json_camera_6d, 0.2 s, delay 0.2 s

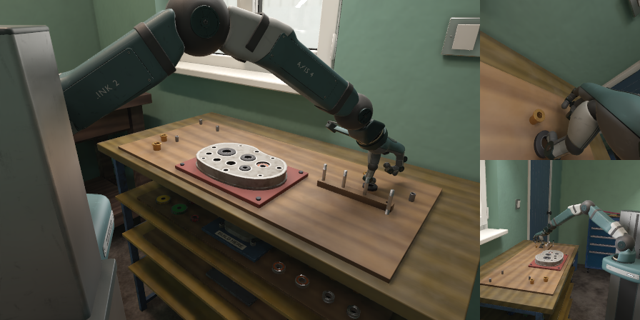R 359 47 768, 13 88 45, 93 -26 25, 34, tips 15 13 112, 16 79 111, 6 43 74. Base. Camera 385, 1 -91 -41
{"arm": {"position": [0.359, 0.047, 0.768], "rotation": [-0.339, -0.390, 0.856, 0.932, -0.262, 0.249], "gripper": 0.034, "thumb": [0.015, 0.013, 0.112], "index": [0.016, 0.079, 0.111], "middle": [0.006, 0.043, 0.074]}, "base": [0.000, 0.000, 0.000]}

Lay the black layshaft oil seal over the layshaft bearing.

{"arm": {"position": [0.349, 0.040, 0.759], "rotation": [-0.339, -0.391, 0.856, 0.937, -0.224, 0.268], "gripper": 0.028, "thumb": [0.017, 0.016, 0.106], "index": [0.016, 0.077, 0.107], "middle": [0.006, 0.043, 0.074]}, "base": [0.000, 0.000, 0.000]}
